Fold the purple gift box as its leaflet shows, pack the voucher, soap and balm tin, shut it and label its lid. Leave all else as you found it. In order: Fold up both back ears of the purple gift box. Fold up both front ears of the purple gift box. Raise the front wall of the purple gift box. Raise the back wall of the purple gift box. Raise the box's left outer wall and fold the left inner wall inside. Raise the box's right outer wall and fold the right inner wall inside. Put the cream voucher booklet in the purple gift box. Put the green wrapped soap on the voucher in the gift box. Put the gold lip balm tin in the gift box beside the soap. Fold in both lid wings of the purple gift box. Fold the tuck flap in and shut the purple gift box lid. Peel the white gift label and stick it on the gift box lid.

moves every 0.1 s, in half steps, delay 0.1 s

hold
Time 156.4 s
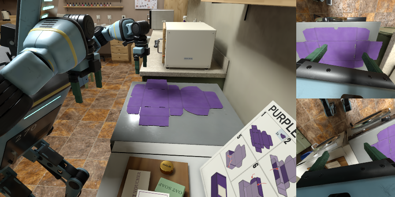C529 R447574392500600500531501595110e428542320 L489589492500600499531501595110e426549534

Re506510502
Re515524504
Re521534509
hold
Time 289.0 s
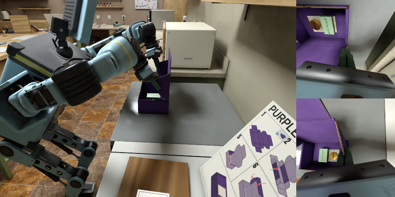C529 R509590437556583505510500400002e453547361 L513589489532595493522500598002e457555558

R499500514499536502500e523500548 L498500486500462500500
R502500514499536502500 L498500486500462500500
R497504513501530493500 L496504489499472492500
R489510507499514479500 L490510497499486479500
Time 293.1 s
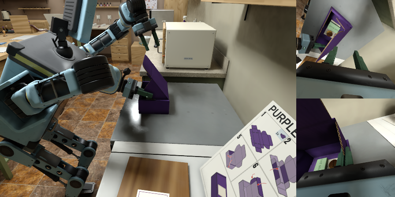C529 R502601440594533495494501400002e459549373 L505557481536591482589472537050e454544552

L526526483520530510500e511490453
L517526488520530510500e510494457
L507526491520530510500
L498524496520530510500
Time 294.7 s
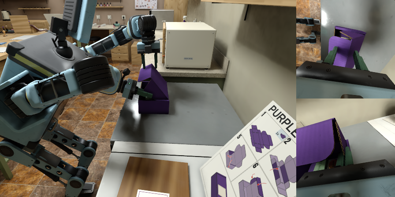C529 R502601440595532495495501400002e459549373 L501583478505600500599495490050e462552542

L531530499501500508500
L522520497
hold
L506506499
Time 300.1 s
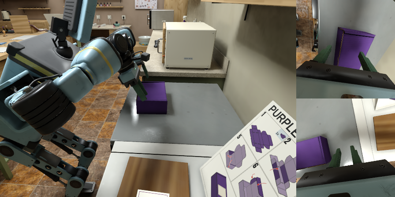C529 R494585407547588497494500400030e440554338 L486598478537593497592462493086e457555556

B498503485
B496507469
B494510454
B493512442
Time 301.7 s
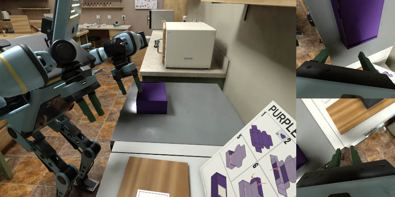C529 R457585372542588479454500411030e379554331 L479598440533593482581462456086e484555524

R515500481487500507500 L507488508498496503460
R531500463473498515500 L516478515495494506460
R538498458466498517500 L522478520493492509460
R536498457466498517500 L524482524494492511460
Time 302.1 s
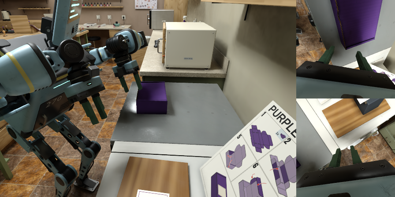C529 R463585366534587465456482412030e386552335 L482595443530593481585465460054e484555528

R534498456466498517500 L529490531494492511460
R537496456466498517500 L536496535493490512468
R538496458466498517500 L540500539491488511500
R538496458466498517500 L538498540491490511500
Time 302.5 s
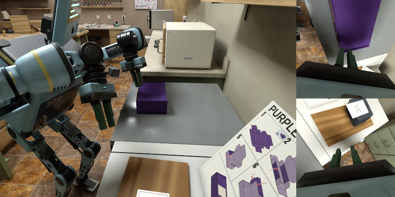C529 R471585356524580445461456419030e395549341 L489593450523595478590470468005e484559538

R536496457466496517500e534486531 L538496540493490512500
R536494457466496517500 L538494540492488514500e490512545
R538494458466498517500 L536494538492488514500e490512543
R536494460468498515500 L538490540492488514500e490510535
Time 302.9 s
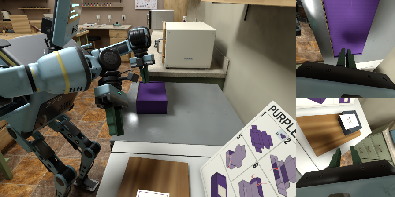C529 R479583347516566426470432433030e403547348 L497592459516595473595478478005e482563547

R536496460468498515500 L536488538492488514500e490508533
R538494458466496517500 L536488538490488513500
R539494460466496517500 L538488540490490513500
R538494461466498517500 L537490537492490514500
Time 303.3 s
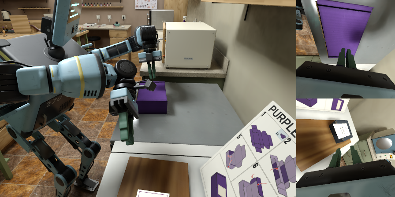C529 R487582338510548413481415451030e410548355 L505589467509594468598487487005e480565555

R538494461466498517500 L534492534493490512500
R539494460466496517500 L533494533494490511500
R539492460466496517500 L529496531494492508500
R537492466469496514500 L526498525494492508500
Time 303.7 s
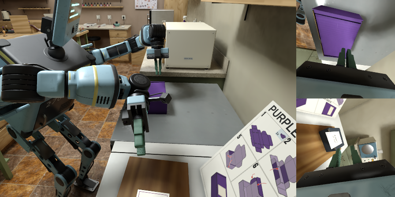C529 R495580329507525403494404474030e418552362 L512588474503593464600495494005e478567558

R523496480481498508500 L516500515
L506500505
hold
R500502500500498500500
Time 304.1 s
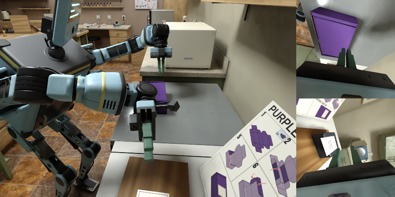C529 R498580326507517402497402483030e420554364 L515588476502593462600497497005e478568559

hold
hold
hold
hold
R503538510
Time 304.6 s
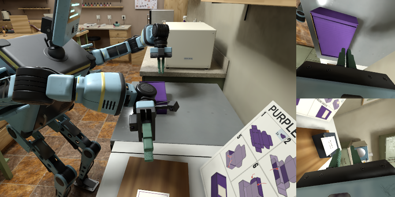C529 R498580326508517402498402483030e420554364 L515588476502593462600497497005e478568559

R504578518500502500500
R506592512
R504580495
R500558474
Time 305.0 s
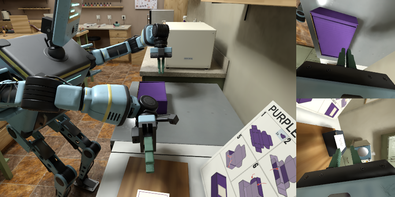C529 R499597328507517402498402483030e424563365 L515588476502593462600497497005e478568559

R502538458
R504520450
R503512451
R501506470
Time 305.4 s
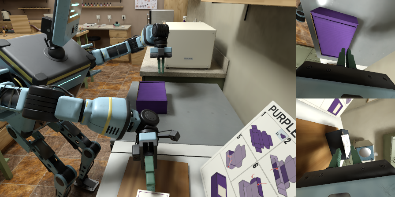C529 R500602318507517402498402483030e423568362 L515588476502593462600497497005e478568559

R500502490
hold
hold
R500500500500500500470
hold
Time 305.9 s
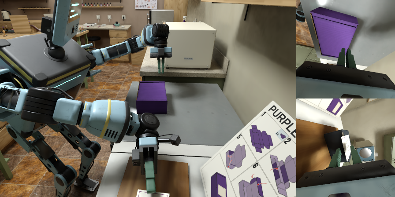C529 R500603317507517402498402483030e423568362 L515588476502593462600497497005e478568559

hold
hold
hold
hold
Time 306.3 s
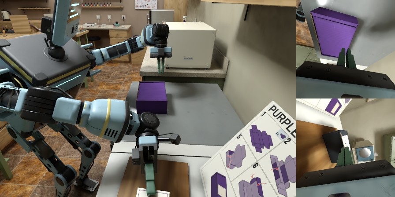C529 R500602317507516402497401484000e423568362 L515588476502593462600497497005e478568559

R500502503
R501476506
R500442510
R499420517
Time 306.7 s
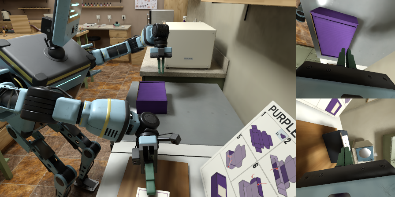C529 R500598317507517402497401483000e422564362 L515588476502593462600497497005e478568559

R498420522
R498430542
R497444559
R497468543
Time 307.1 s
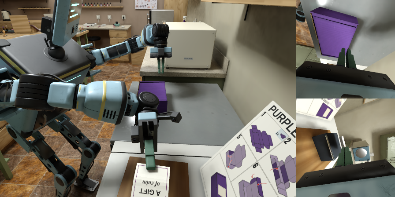C529 R499582325507517402498402483000e421555365 L515588476502593462600497497005e478568559

hold
hold
hold
hold
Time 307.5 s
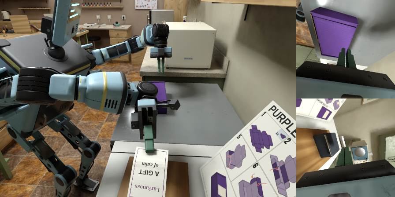C529 R499580328507517402498402483000e421554365 L515588476502593462600497497005e478568559

hold
R501498534500486500500
R501498570500472500500
R501494590500466500500e477460494
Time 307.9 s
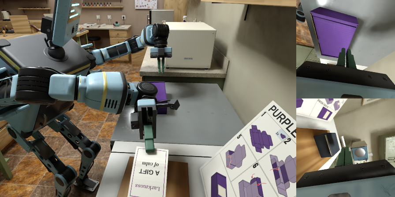C529 R499580333514517402499402483000e419551364 L515588476502593462600497497005e478568559

R502496595500464500500e478462498
R502498598502462501500
R501498600502462501500
R502498601503462500500
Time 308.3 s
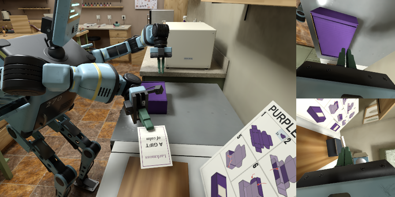C529 R499579354540518410505402483000e415544364 L515588476502593462600497497005e478568559

R501498602501462498500
R501498602500462500500
R501498602500462500500
R500498601502462501500e496482515
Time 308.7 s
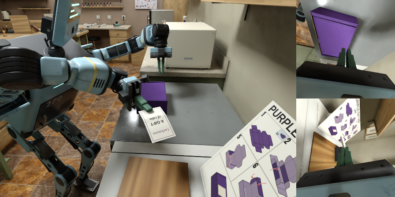C529 R499579376564518425509402484000e414541365 L515588476502593462600497497005e478568559

R498498603502462501500e499486514
R500496604500462500500e508508503
R498498603500462500500e510514500
R498500603500462500500
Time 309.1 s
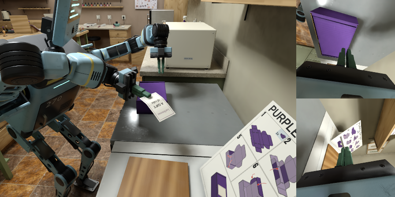C529 R499578396580519443513402486000e414540367 L515588476502593462600497497005e478568559

R497496604500462500500
R496498606502462501500
R496498606502460501500
R496498606500460500500e510498520
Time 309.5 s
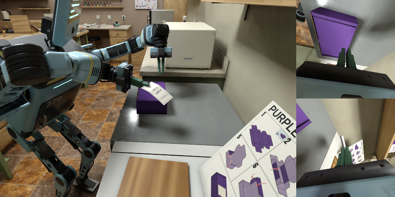C529 R498578422594520472518402491000e417541371 L515588476502593462600497497005e478568559

R494498605500462500500e510496523
R493498606500462500500e512498524
R493498603500462500500e513504523
R492498598502464501500e512506520
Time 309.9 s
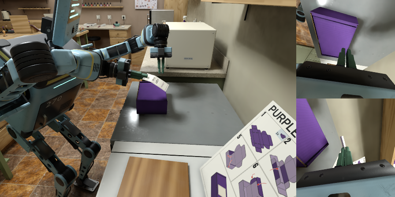C529 R496578445598520499520402496000e419540376 L515588476502593462600497497005e478568559

R493498583502468501500e516518512
R496498550500480500500e513520503
Re506510499
hold
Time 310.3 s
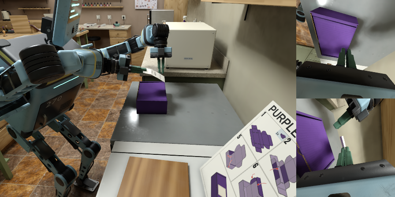C529 R495577459596521518521402500000e422543378 L515588476502593462600497497005e478568559

hold
R500500500
hold
R500504500
R500520500500500503500
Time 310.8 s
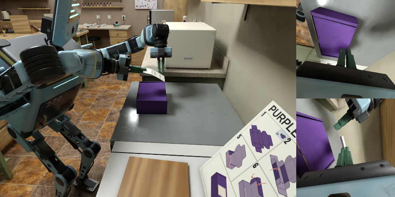C529 R495577459596521518521402500000e422543378 L515588476502593462600497497005e478568559

R500538500501500508500
R499546502501500508500
R497546500501500508500 L498502496
R500540500501500511500e506512502 L496510476
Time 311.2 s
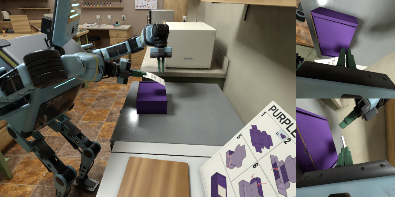C529 R495585459595525518526403499000e424548378 L515588476502593462600497497005e478568559

R503536500500500513500e503504502 L494518455e513496474
R497534500500500513500 L495524445e513496470
R487532500500500513500 L495522445
R484534500500498513500 L493526447
